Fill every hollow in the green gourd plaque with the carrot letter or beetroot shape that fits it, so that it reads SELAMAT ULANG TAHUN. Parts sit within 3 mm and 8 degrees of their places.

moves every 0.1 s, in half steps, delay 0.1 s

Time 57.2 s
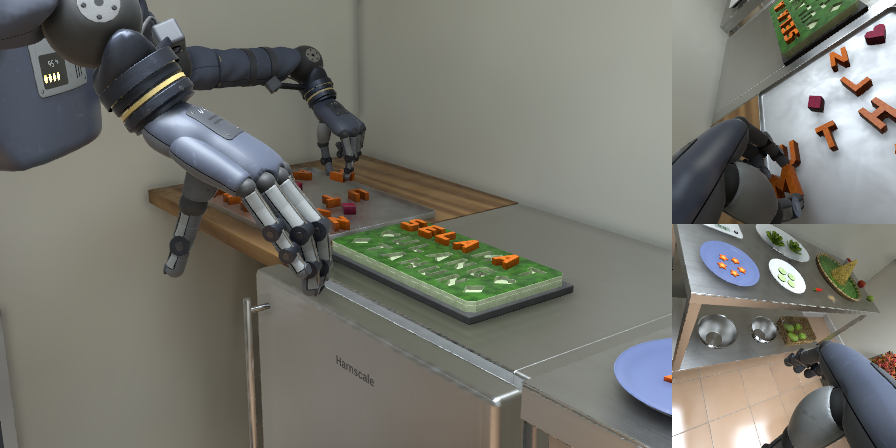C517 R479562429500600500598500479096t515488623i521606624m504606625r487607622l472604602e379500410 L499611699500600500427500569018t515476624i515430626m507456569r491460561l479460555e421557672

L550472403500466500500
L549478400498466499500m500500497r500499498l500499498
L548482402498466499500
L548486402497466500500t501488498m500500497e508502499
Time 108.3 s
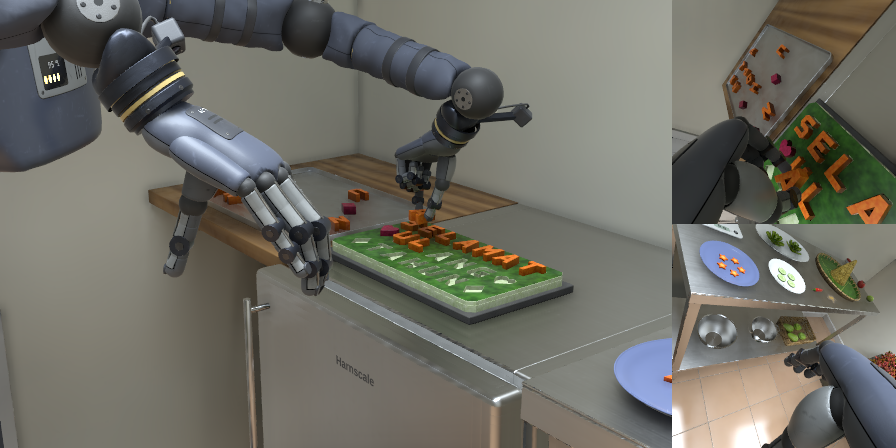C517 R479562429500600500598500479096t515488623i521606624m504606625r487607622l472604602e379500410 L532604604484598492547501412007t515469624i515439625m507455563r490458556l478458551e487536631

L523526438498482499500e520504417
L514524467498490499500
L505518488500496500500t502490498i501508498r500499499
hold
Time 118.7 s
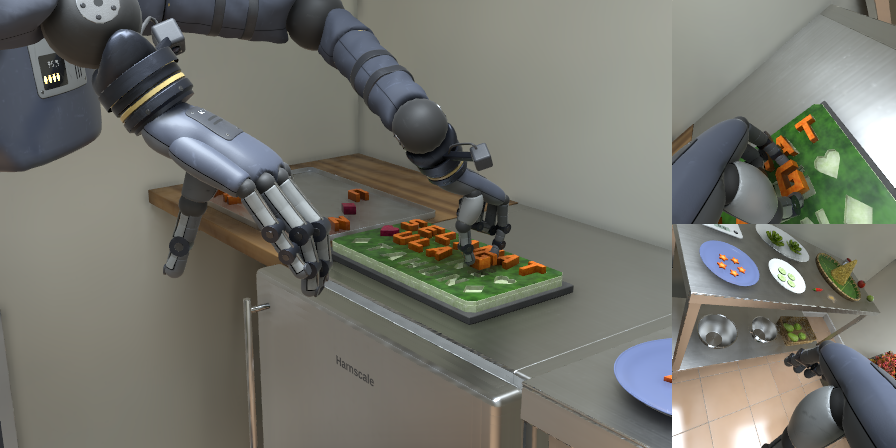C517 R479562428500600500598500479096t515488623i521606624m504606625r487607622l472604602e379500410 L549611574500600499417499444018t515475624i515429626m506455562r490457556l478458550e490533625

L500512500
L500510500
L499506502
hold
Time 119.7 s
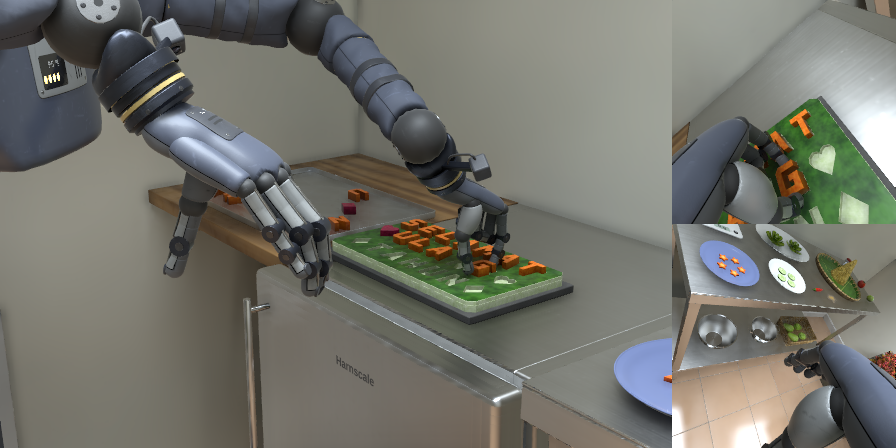C517 R479562428500600500598500479096t515488623i521606624m504606625r487607622l472604602e379500410 L549614574500600499417500444019t515476625i515428626m506455562r490457556l478458550e490535625

Lt500503500i500496500
L500498500t500503500i500496500
L500492500i500496500
L500478500t500503500i500498500m500501502r500501501l500501501
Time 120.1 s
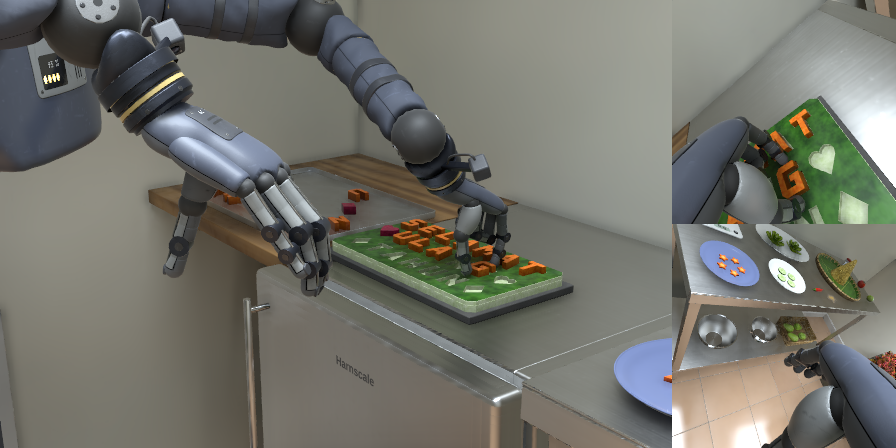C517 R479562428500600500598500479096t515488623i521606624m504606625r487607622l472604602e379500410 L549614574500600499417500444024t515479625i515425626m506455562r490457556l478458550e490535625

L496466505i500501500m500501506r500501502l501503503
L481464529500504500500r500502506l500501504
L464468556500508500500m500500506r500501504l500501503e478474567
L450478578500508500500m500500506l500500506e464474587
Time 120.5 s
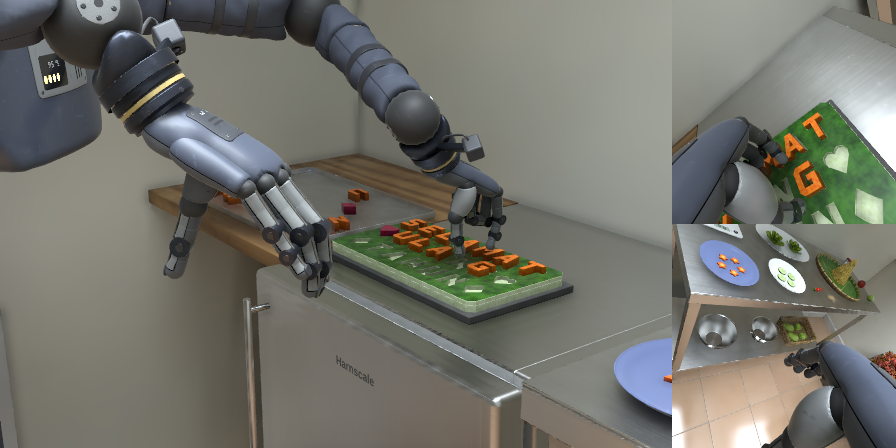C517 R479563428500600500598500479096t515488623i521606624m504606625r487607622l472604602e379500410 L546608578500600499416500445026t515481625i515425626m506456568r490459560l478460554e489532629

L443486590500508500500r500500502e450478597
L439494595500508500500m500500504e441484596
L439498592500508500500r500500502
L439498592500510503500r500500502l501500501
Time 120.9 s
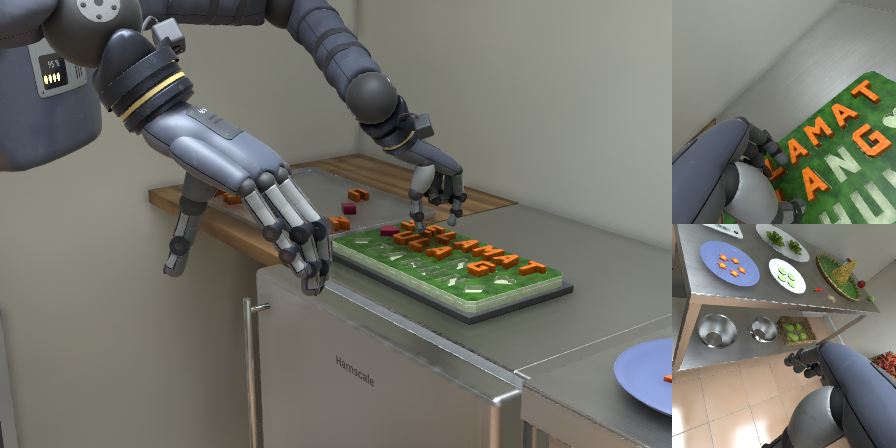C517 R479562429500600500598500479096t515488623i521606624m504606625r487607622l472604602e379500410 L533605597501600499413500451026t515481625i515425626m506456574r490459562l478461559e478527649

L439502592500510503500r500500502
L440504593500508500500r500500502
L439506592500508500500r500500502
L439508592500508500500
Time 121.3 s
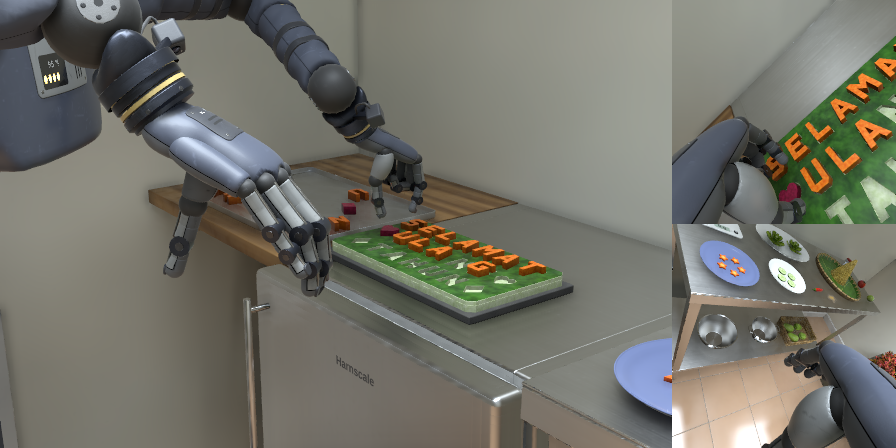C517 R479562429500600500598500479096t515488623i521606624m504606625r487607622l472604602e379500410 L520605617500600499410500457026t515482625i515425626m506456574r490459565l479461560e460525667

L439510592500508500500
L439514592500508500500
L441518589502508501500
L450524578502508501500
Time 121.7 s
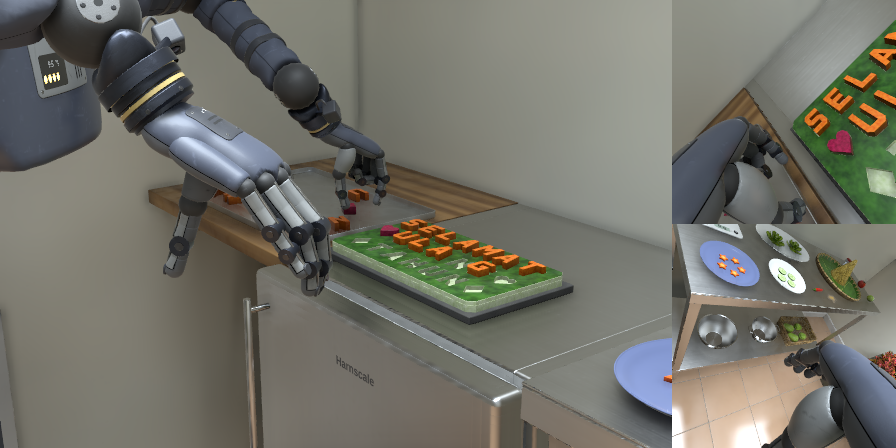C517 R479562429500600500598500479096t515488623i521606624m504606625r487607622l472604602e379500410 L506608636500600500407500462026t515482625i515425626m506456574r490459566l479461560e436523679

L459528562500508500500e436492511
L476524538e465498505
L492516516e490500499
Le501500498
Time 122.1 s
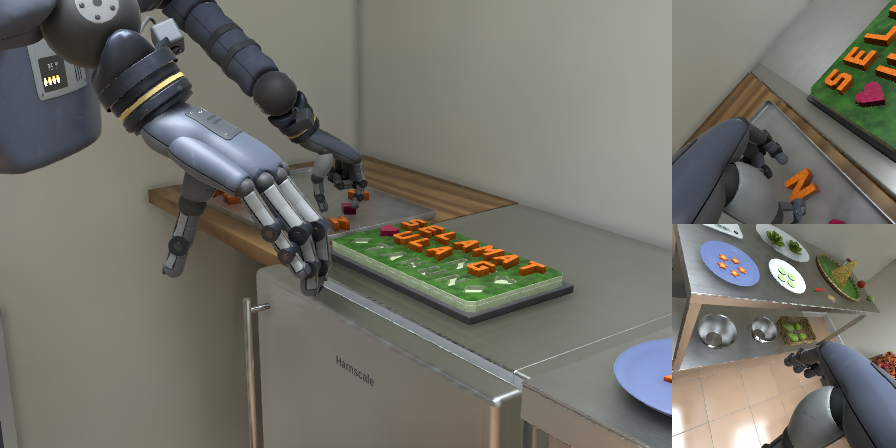C517 R479562429500600500598500479096t515488623i521606624m504606625r487607622l472604602e379500410 L498613647500600500406500467026t515482625i515425626m506456574r490459566l479461560e422521681

hold
L501500498
hold
L500502500t501499500i500501500
L500512500t501494499i500506499m500500499l500500499
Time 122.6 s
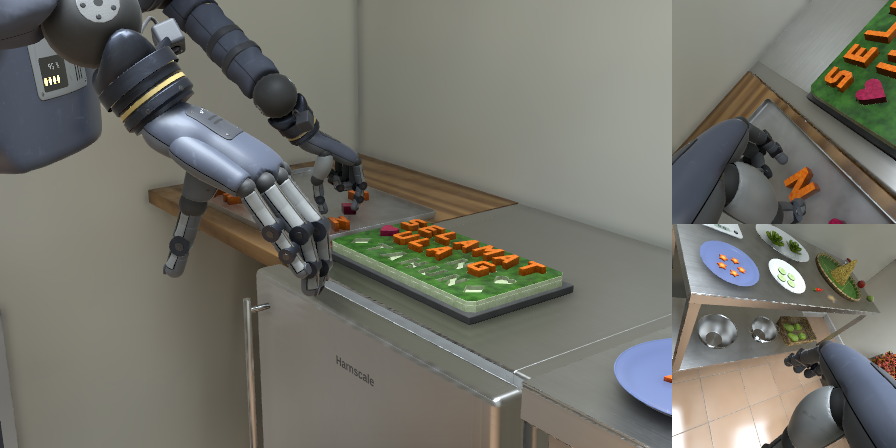C517 R479562429500600500598500479096t515488623i521606624m504606625r487607622l472604602e379500410 L498614648500600500406500467026t515482625i515425626m506456574r490459566l479461560e422521681

L500524500t501497500i500503500m500501500l500501500
L500524500t500495499i500504499m500500499l500500499
L498520499t500501500i500499500m500500501l500500501
hold
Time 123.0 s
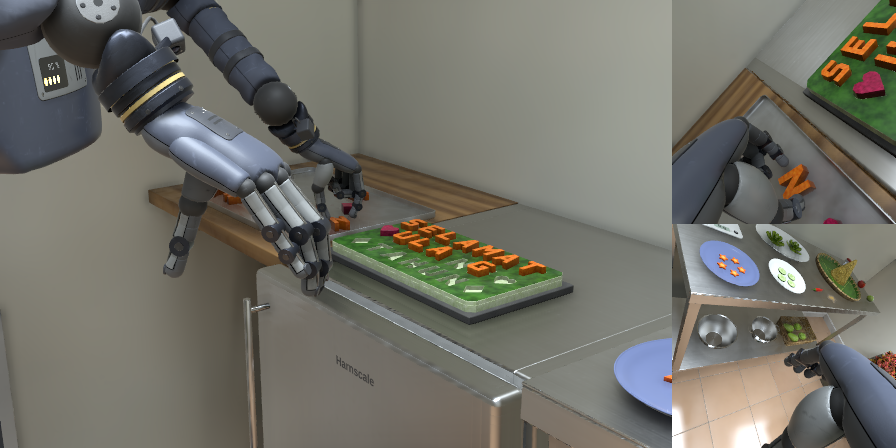C517 R479562429500600500598500479096t515488623i521606624m504606625r487607622l472604602e379500410 L498618648500600500406500467020t515478624i515429625m506457574r490459566l479461559e425521681

hold
hold
L502500501t500496500i500503500
L502502501i500504500
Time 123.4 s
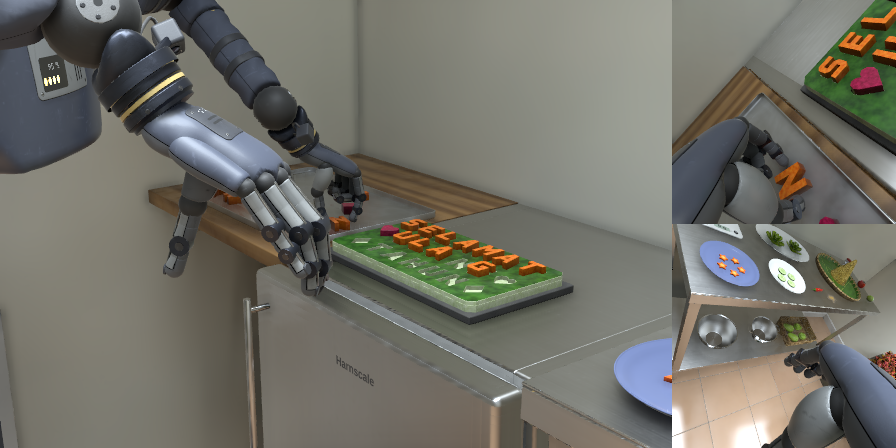C517 R479562429500600500598500479096t515488623i521606624m504606625r487607622l472604602e379500410 L498619647500600500406500467021t515478624i515428625m506456575r490459566l479461560e426521681

Lt500496500
Lt500496500i500504500
Li499504500
L500498500t499497500
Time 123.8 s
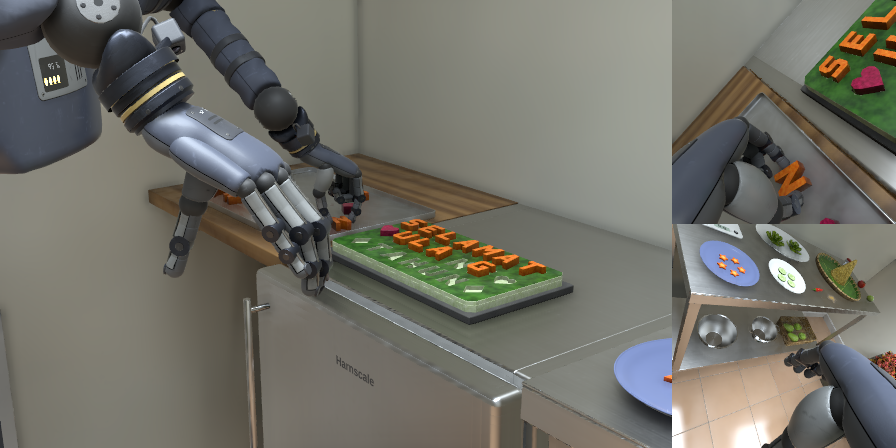C517 R479562429500600500598500479096t515488623i521606624m504606625r487607622l472604602e379500410 L498619648500600500406500466014t516474624i516432625m506456574r490459566l479461560e426522681

L500486500t500499500i500502500l500500499
L501474498500502500500t500494499i501506499m500500498r500500498l500500498
L504464493500514500500t501492498i502508498m500500497r500500497l501500497
L510462482500528500500m500500497
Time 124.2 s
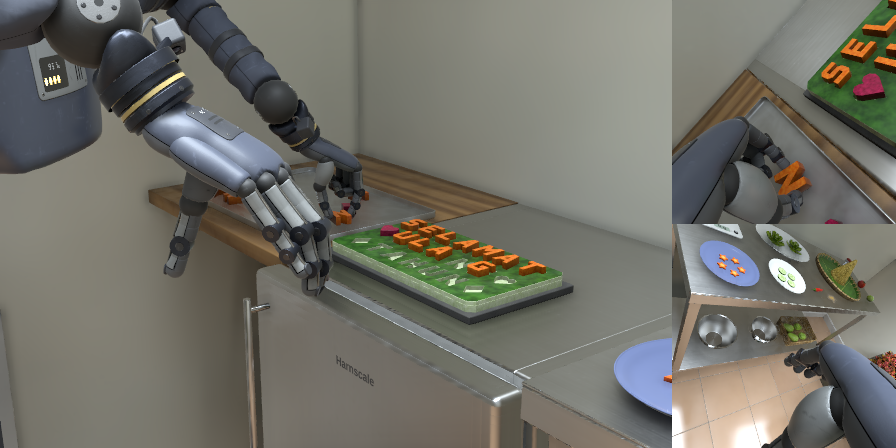C517 R479562429500600500598500479096t515488623i521606624m504606625r487607622l472604602e379500410 L499615647500600500405500468013t515473624i515433626m506456573r490459565l478461559e424521681

L524460465500536500500t501491498i501509498m500500497r500500497l501499497
L536460447500536500500m500500497r500500497
L544466435500536500500m500500497l500500498
L546474432500536500500m500500497r500500497l500500498
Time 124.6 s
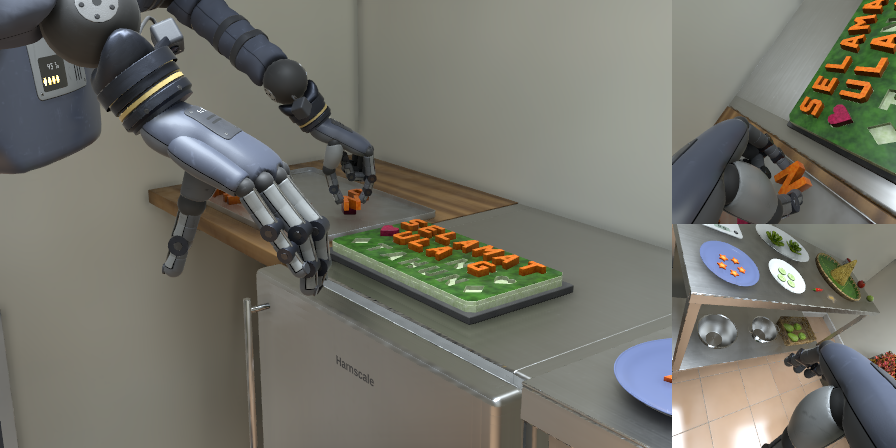C517 R479562429500600500598500479096t515488623i521606624m504606625r487607622l472604602e379500410 L505607639500600500400500493012t515472624i515434625m507456570r490459561l479460555e423520681

L546480432500534500500
L544484432498534499500m500500497r500499497l500499498
L545486431498536499500e558508483
L546488432500536500500m500500497r499499498l500499498e568504478
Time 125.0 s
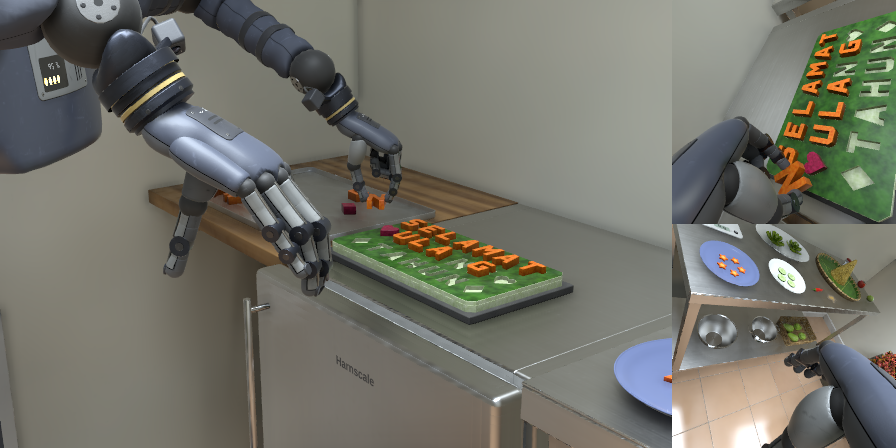C517 R479562429500600500598500479096t515488623i521606624m504606625r487607622l472604602e379500410 L515603624500600500402500520012t515472624i515434625m507456566r490459558l479460553e434522679

L548492430500536500500e570504472
L548496430500534500500e570502470
L545498431500534500500m500499498r500499499l500499499
L545498431498536499500
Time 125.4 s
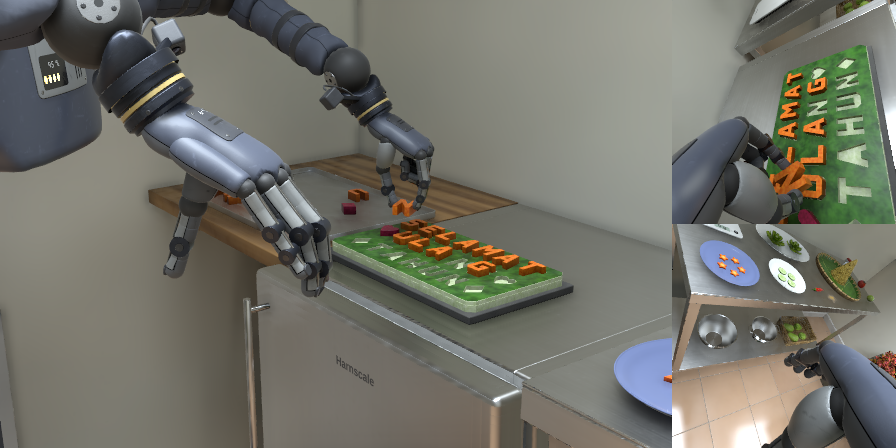C517 R479563429500600500598500479096t515488623i521606624m504606625r487607622l472604602e379500410 L525601609500600500411500545012t515472624i515434625m507456564r490458557l478459552e449523674

L545502431498536499500
L548506430501534498500
L548514430501534498500
L544522435500536500500
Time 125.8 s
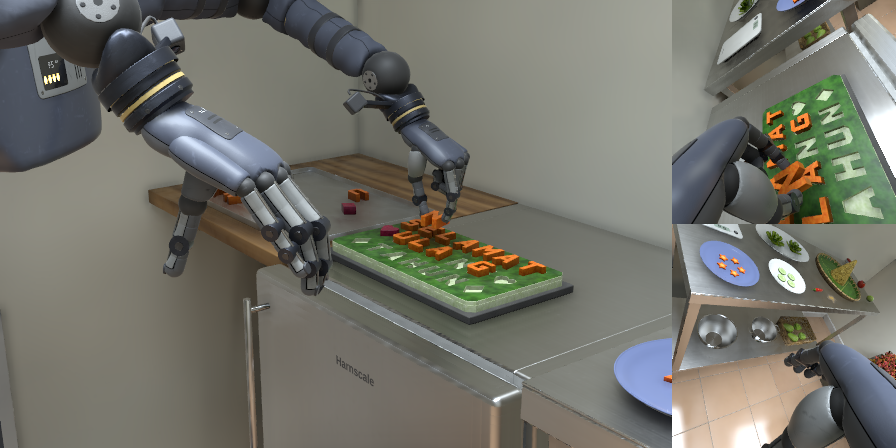C517 R479562429500600500598500479096t515488623i521606624m504606625r487607622l472604602e379500410 L536602594500600500426500567013t515472624i515434625m507455562r490458556l478458551e464524664

L534528447500534500500
L524532462498528499500
L512526479498518499500
L505516494
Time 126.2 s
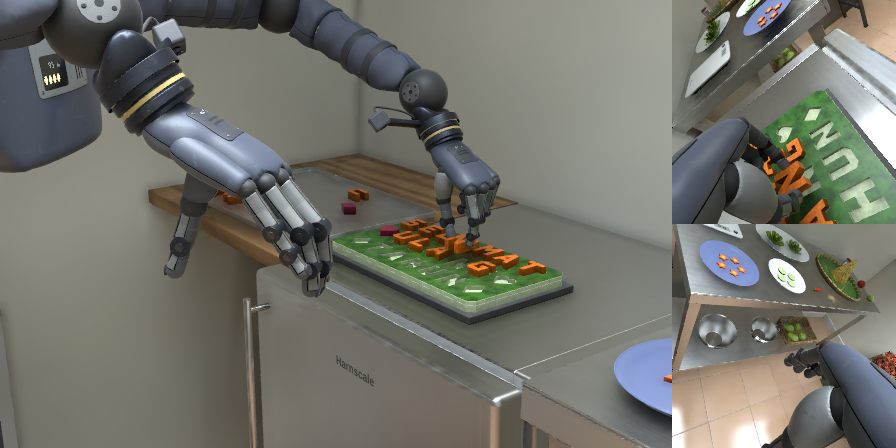C517 R479562428500600500598500479096t515488623i521606624m504606625r487607622l472604602e379500410 L543608583500600500443500582013t515472624i515434625m507455562r490458556l478458551e475529653

L500506500
hold
hold
hold
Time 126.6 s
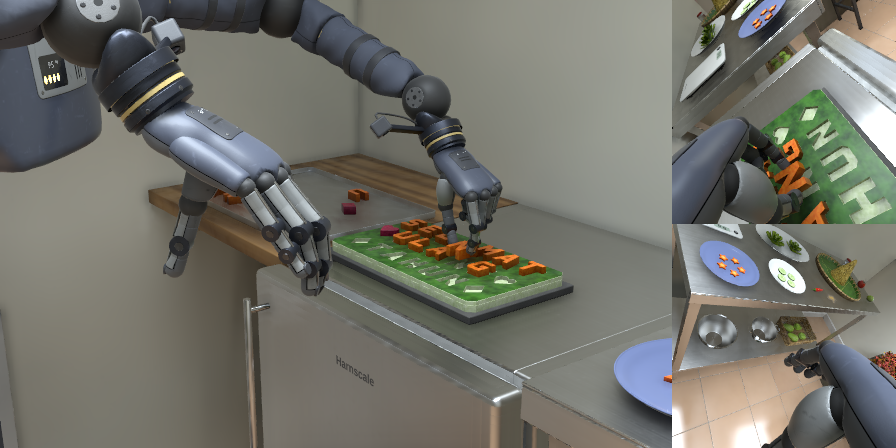C517 R479562429500600500598500479096t515488623i521606624m504606625r487607622l472604602e379500410 L543610583500600500444500583013t515472624i515434625m507455562r490458556l478458551e476531652

L499512502
L499522502
L499522502
L500514500
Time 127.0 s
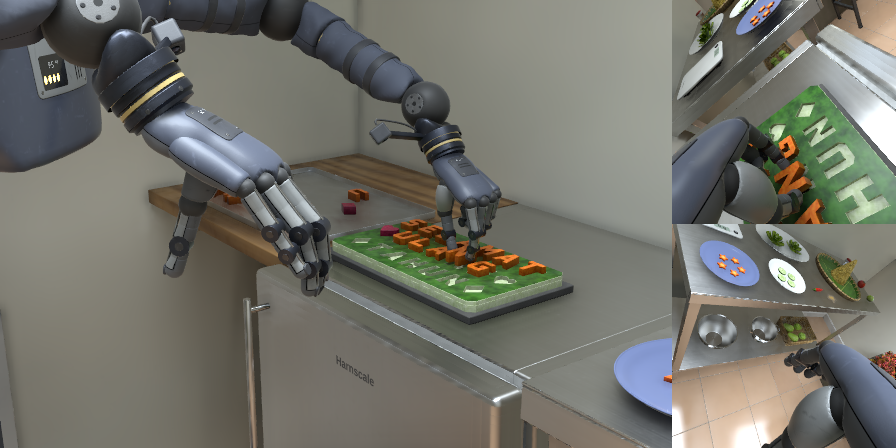C517 R479562429500600500598500479096t515488623i521606624m504606625r487607622l472604602e379500410 L543613583500600500444500583013t515472624i515434625m507455562r490458556l478458551e476532651

L500508500
hold
hold
hold
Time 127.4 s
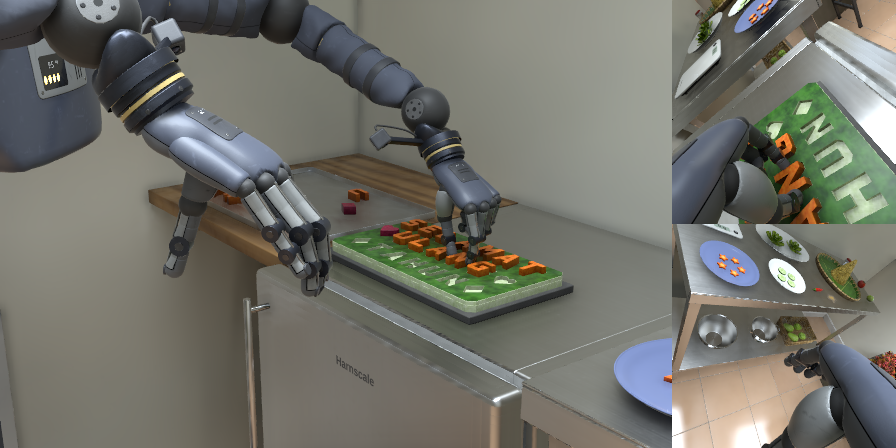C517 R479562428500600500598500479096t515488623i521606624m504606625r487607622l472604602e379500410 L543614583500600500444500583013t516472624i515434625m507455562r490458556l478458551e476533651

Lt500495499i501504499
L500502500t501500500i500501500
Lt500502500i500498500
Lt500503500i500497500
L499496502t500504500i500496500e504488498
L500490500t500503500e503486500
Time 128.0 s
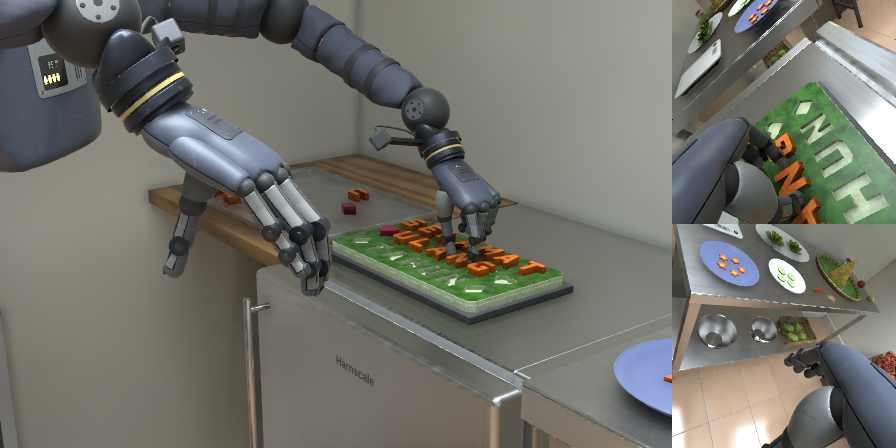C517 R479562429500600500598500479096t515488623i521606624m504606625r487607622l472604602e379500410 L543614583500600500444500583016t516475624i515432625m507455562r490458556l478458551e476533651

L500478500i500498500m500501502r500501502l500501501
L495468503m500501506r500500503l501502503
L478464520500508500500m500501508r500501504l501503504
L458468541500516500500m500501507r500501507l501501505
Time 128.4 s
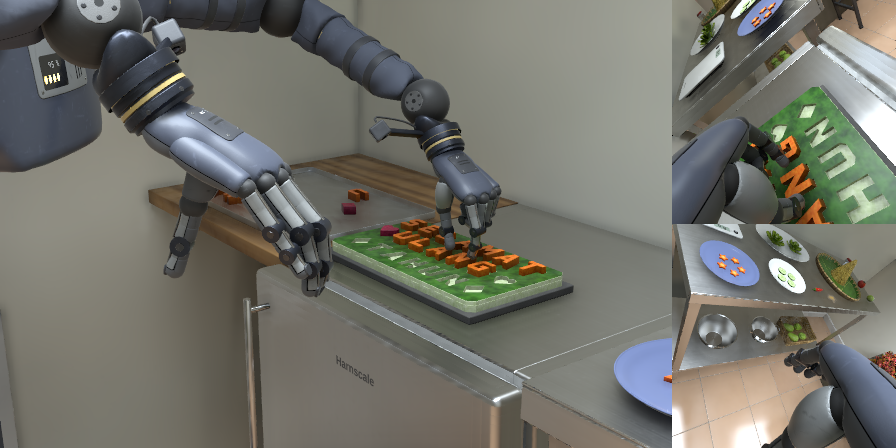C517 R479562428500600500598500479096t515488623i521606624m504606625r487607622l472604602e379500410 L542610583500600500444500583020t516477624i515429626m507456565r490458558l478459552e476530652

L443478556500518500500m500500506
L432488566500518500500r500501505l500500502
L428494570499518502500r500500502l500500502
L428496570499518502500
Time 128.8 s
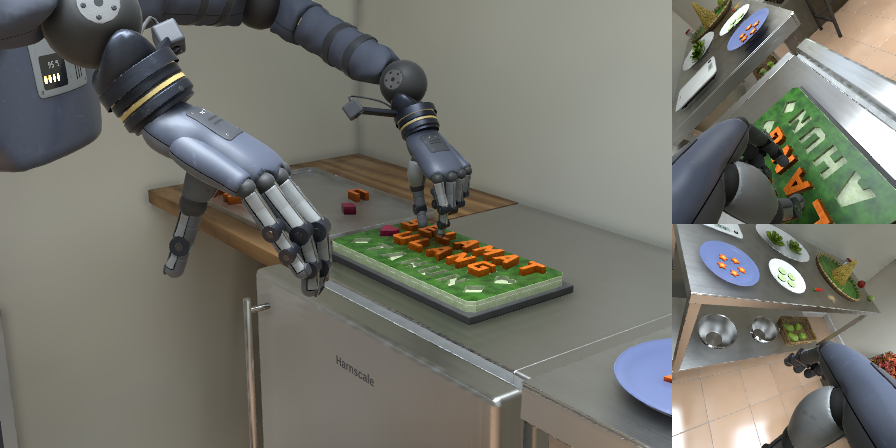C517 R479562429500600500598500479096t515488623i521606624m504606625r487607622l472604602e379500410 L531605594501600500454500589019t516477624i515429626m507457573r490460564l479460557e465528663

L430498569500518500500r500500501l500500502
L428502568502518501500
L428506568500518503500
L430506569499518502500
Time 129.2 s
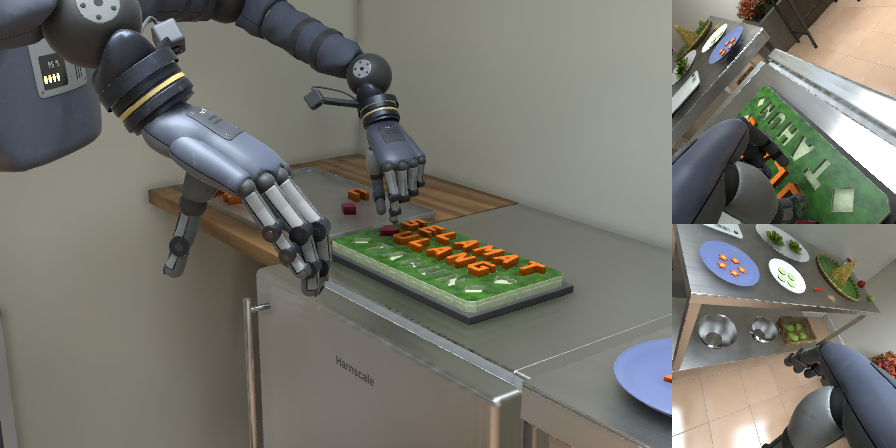C517 R479562429500600500598500479096t515488623i521606624m504606625r487607622l472604602e379500410 L515605609501600500467500594020t516478624i515429626m507457574r490460566l478461559e449526673

L430508569500518500500
L430510569502520501500
L430516569502520501500
L432520566499518502500
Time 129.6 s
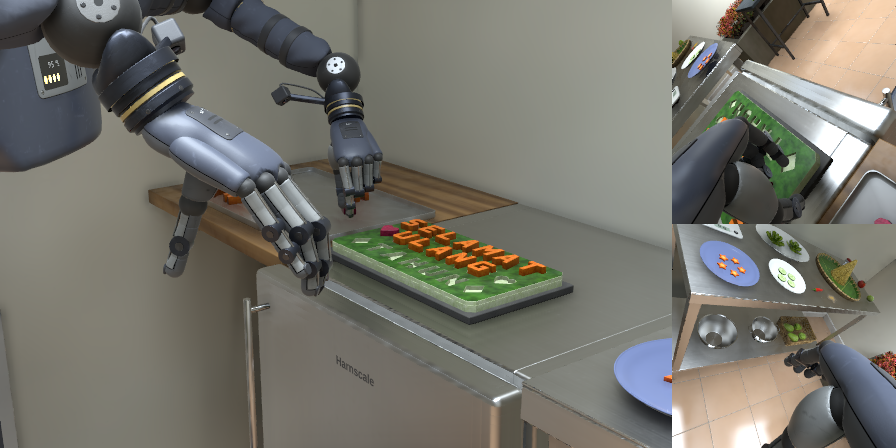C517 R479562429500600500598500479096t515488623i521606624m504606625r487607622l472604602e379500410 L499606624500600500480500598020t516478624i515429626m507457574r490460566l478461559e435522679

L441524558499516502500
L454528545500514500500
L473524527502510501500
L491516511
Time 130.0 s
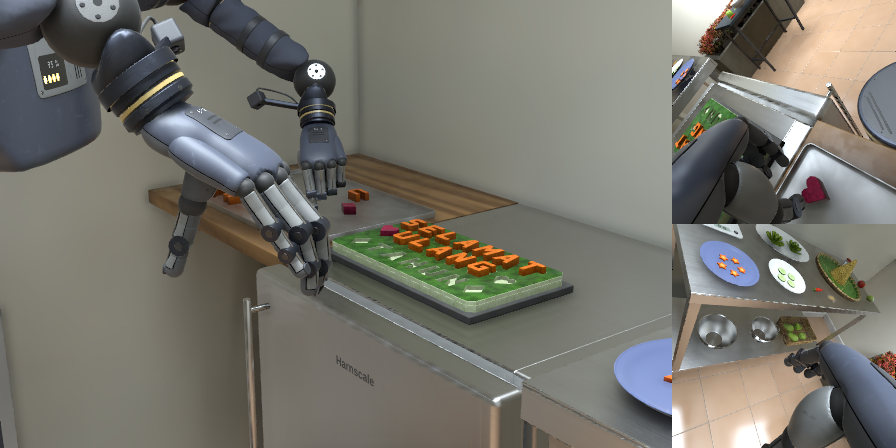C517 R479562429500600500598500479096t515488623i521606624m504606625r487607622l472604602e379500410 L486612636500600499492501600020t516478624i515429626m507457574r490460566l478461559e427519681

L499508502
hold
hold
L500512500t500501500i500499500
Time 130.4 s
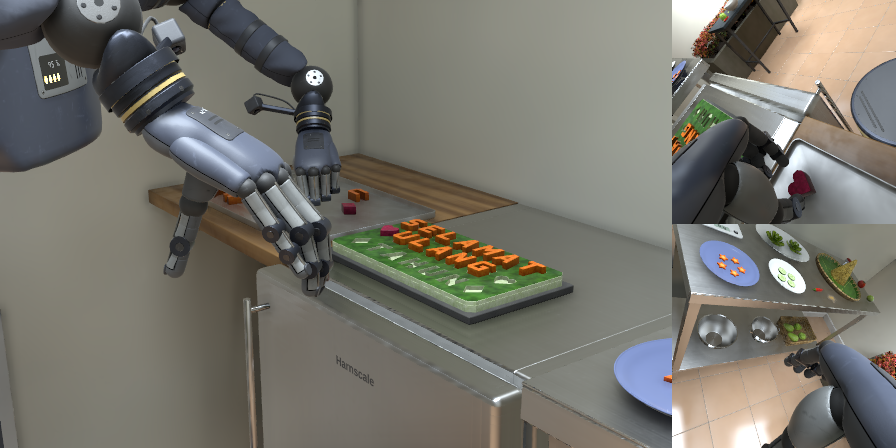C517 R479562428500600500598500479096t515488623i521606624m504606625r487607622l472604602e379500410 L485614637500600500494500600020t516478624i515429626m507457574r490460566l478461559e427519681

L500524500
L500526500
L500520500
hold
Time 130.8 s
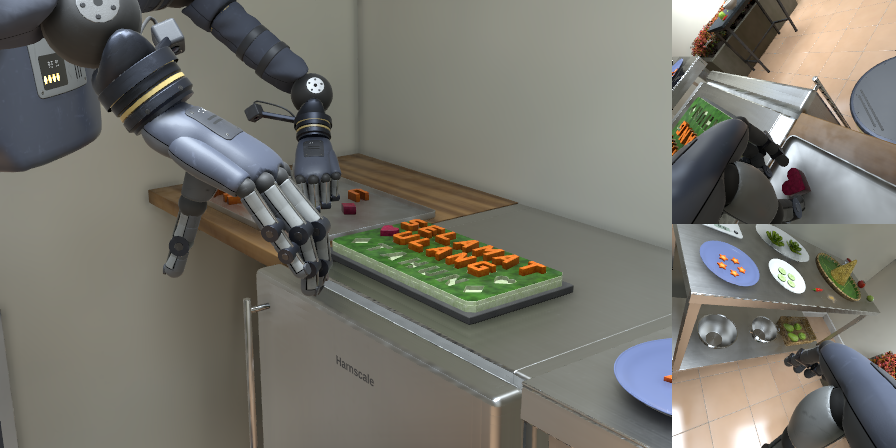C517 R479562429500600500598500479096t515488623i521606624m504606625r487607622l472604602e379500410 L485618637500600500494500600021t515478624i515428626m507457574r490460566l478461559e429520680

hold
L500500500
hold
Lt500496500i500505500
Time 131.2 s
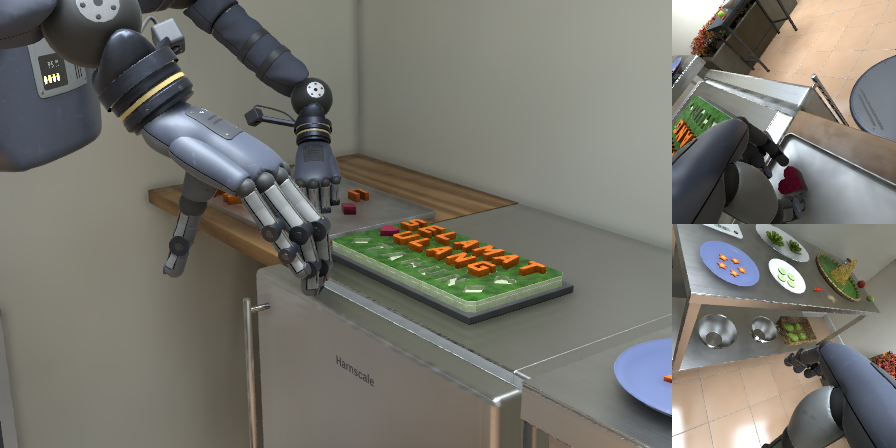C517 R479562429500600500598500479096t515488623i521606624m504606625r487607622l472604602e379500410 L485619637500600500494500600021t515478624i515428626m507457574r490460566l478461559e430521680

Lt500495500
L498502499i500506500
Lt500496500i500506500
Lt500496500i500506500
